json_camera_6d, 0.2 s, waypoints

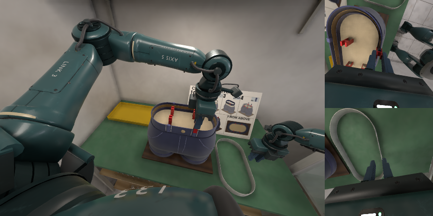R 434 239 512, 0 76 65, 97 14 -17, 20. L 128 56 397, 0 77 64, -22 63 -75, 16. Base. Head 25 40. Camera 610, 0 -77 -64
{"right": {"position": [0.434, 0.239, 0.512], "rotation": [0.224, -0.629, 0.745, 0.975, 0.144, -0.171], "gripper": 0.020}, "left": {"position": [0.128, 0.056, 0.397], "rotation": [0.977, 0.138, -0.166, -0.215, 0.628, -0.748], "gripper": 0.016}, "base": [0.000, 0.000, 0.000], "head": [0.436, 0.699]}

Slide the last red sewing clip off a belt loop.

{"right": {"position": [0.434, 0.239, 0.511], "rotation": [0.224, -0.629, 0.745, 0.975, 0.144, -0.171], "gripper": 0.020}, "left": {"position": [0.130, 0.038, 0.390], "rotation": [0.976, 0.138, -0.166, -0.216, 0.628, -0.748], "gripper": 0.000}, "base": [0.000, 0.000, 0.000], "head": [0.433, 0.699]}
